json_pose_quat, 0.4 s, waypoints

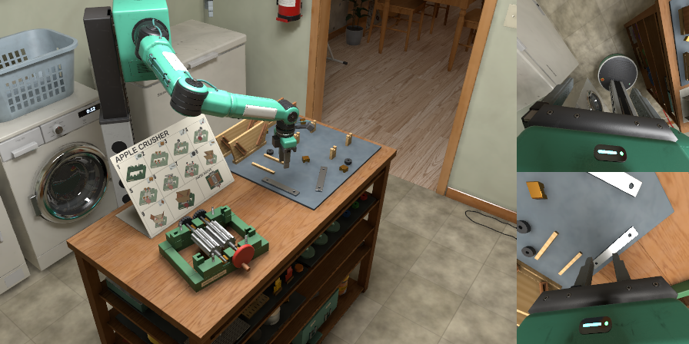R 496 -552 109, 0 0 -100, 10 -99 0, 37. L 352 279 429, -1 0 -100, 0 -100 0, 110. Base. Camera 69 -2018 1138, 18 80 -58, 98 -22 0
{"right": {"position": [0.496, -0.552, 0.109], "rotation": [0.002, -0.999, -0.051, 0.002], "gripper": 0.037}, "left": {"position": [0.352, 0.279, 0.429], "rotation": [0.001, -1.000, 0.000, 0.003], "gripper": 0.110}, "base": [0.000, 0.000, 0.000]}

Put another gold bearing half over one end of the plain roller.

{"right": {"position": [0.615, -0.433, 0.086], "rotation": [0.001, -1.000, 0.022, 0.001]}}
